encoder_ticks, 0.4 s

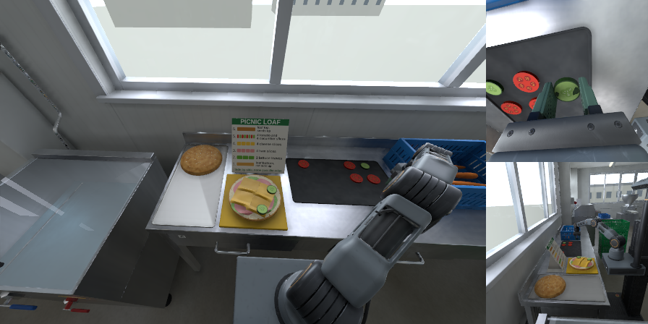R joints 49 55 55 0 71 41, 453 -462 71, 0 -1 -100, -100 0 0, 39. Torso joints 519. Base. Camera 21 169 648, 70 3 -72, 4 -100 0
2611,2669,2668,2043,2852,2514,39,519,0,0,2048

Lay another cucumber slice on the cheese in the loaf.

2523,2477,2962,2047,2752,2478,38,519,0,0,2048
